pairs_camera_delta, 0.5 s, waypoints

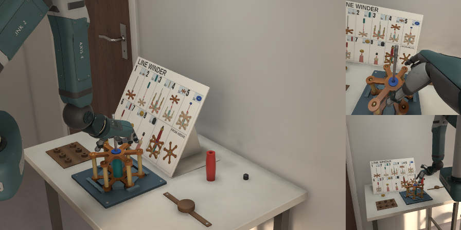R -161 85 1426, -13 58 81, 94 -19 28, 71, tips 15 -12 123, 15 105 124, 6 44 74. Camera 1538, -3 -92 -40

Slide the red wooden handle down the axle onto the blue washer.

position x=+101 y=-6 z=-23 rotation rx=+3.3 ry=+11.7 rz=+6.7 grip=-27 thumb thumb_x=+0 thumb_y=+17 thumb_z=+1 index index_x=+0 index_y=-23 index_z=+2 middle middle_x=+0 middle_y=+0 middle_z=+0
